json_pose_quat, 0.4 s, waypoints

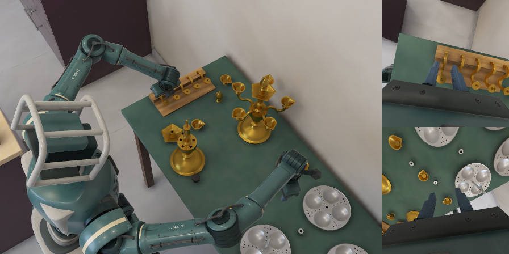R 598 -323 987, -1 0 -100, -37 -93 1, 46. L 511 324 855, 0 40 -92, 100 1 0, 30. Base. Camera 20 -672 2403, 28 44 -86, 84 -54 0
{"right": {"position": [0.598, -0.323, 0.987], "rotation": [0.002, 0.982, -0.186, -0.006], "gripper": 0.046}, "left": {"position": [0.511, 0.324, 0.855], "rotation": [0.144, -0.687, -0.697, -0.146], "gripper": 0.030}, "base": [0.000, 0.000, 0.000]}

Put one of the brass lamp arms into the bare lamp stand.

{"right": {"position": [0.598, -0.324, 0.986], "rotation": [0.004, 0.983, -0.186, -0.003]}, "left": {"position": [0.511, 0.324, 0.851]}}
